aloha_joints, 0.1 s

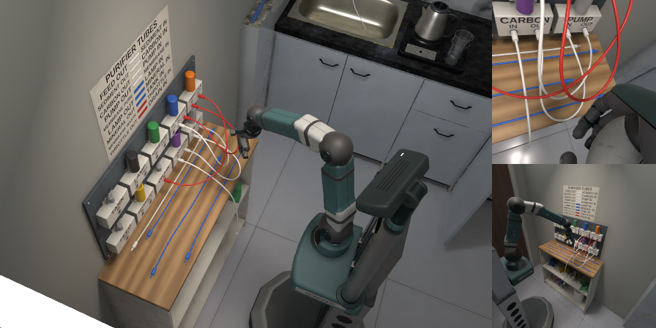R joints 26 9 109 50 30, 472 -169 1064, -19 43 -88, 54 -71 -46, 10, tips 18 29 106, 18 65 108, 6 43 74. Torso joints 625. Base. Camera 115 889 2517, 18 -57 -80, -92 -38 6
[0.456, 0.165, 1.910, 0.873, 0.523, 0.11, 0.018, 0.029, 0.106, 0.018, 0.065, 0.108, 0.006, 0.043, 0.074, 0.625, 0.000, 0.000, 0.000]

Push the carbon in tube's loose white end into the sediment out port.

[0.434, 0.161, 2.057, 0.795, 0.288, 0.10, 0.018, 0.029, 0.106, 0.018, 0.065, 0.108, 0.006, 0.044, 0.074, 0.625, 0.000, 0.000, 0.000]
